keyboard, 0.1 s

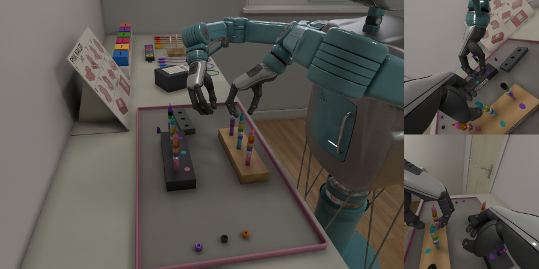R 36 391 762, 46 86 -21, -50 6 -86, 15, tips 16 35 122, 23 65 124, 6 64 124. L 125 380 725, 0 100 1, 98 -1 19, 27, tips 15 -28 124, 23 -69 125, 6 -70 126. Base. Camera 547, 1 54 84, 100 -3 0

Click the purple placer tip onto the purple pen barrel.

R> a10 r2 w5 i2 e1 j3 z10 L> r4 s1 i2 e3
